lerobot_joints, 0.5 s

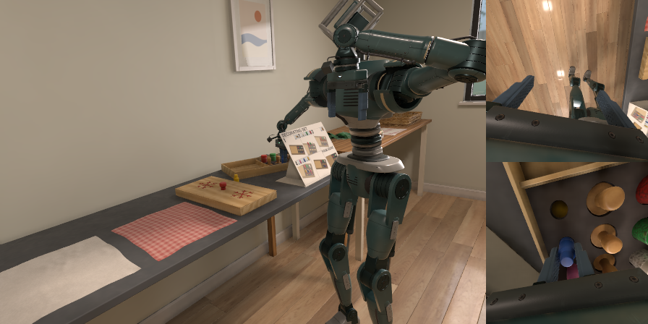R joints 90 131 -132 95 -94 48 -35, 26 -617 857, -1 0 -100, 0 -100 0, 27. L joints 117 68 -91 118 -69 106 -127, 359 293 1222, 0 0 -100, 1 -100 0, 110. Torso joints 504. Base. Camera 996 1000 1336, -38 -89 -25, -91 41 -8
{"right_j1.pos": 89.8, "right_j2.pos": 131.2, "right_j3.pos": -131.9, "right_j4.pos": 94.6, "right_j5.pos": -94.3, "right_j6.pos": 48.4, "right_j7.pos": -34.7, "right_grip.pos": 24, "left_j1.pos": 117.3, "left_j2.pos": 68.0, "left_j3.pos": -91.4, "left_j4.pos": 117.7, "left_j5.pos": -69.3, "left_j6.pos": 106.0, "left_j7.pos": -126.9, "left_grip.pos": 100, "t1.pos": 503.8, "forward.pos": 0.0, "left.pos": 0.0, "turn_left.pos": 0.0}

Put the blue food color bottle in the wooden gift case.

{"right_j1.pos": 90.5, "right_j2.pos": 130.6, "right_j3.pos": -133.1, "right_j4.pos": 93.8, "right_j5.pos": -94.4, "right_j6.pos": 47.7, "right_j7.pos": -34.6, "right_grip.pos": 21, "left_j1.pos": 117.3, "left_j2.pos": 68.0, "left_j3.pos": -91.4, "left_j4.pos": 117.7, "left_j5.pos": -69.3, "left_j6.pos": 106.0, "left_j7.pos": -126.9, "left_grip.pos": 100, "t1.pos": 503.8, "forward.pos": 0.0, "left.pos": 0.0, "turn_left.pos": 0.0}
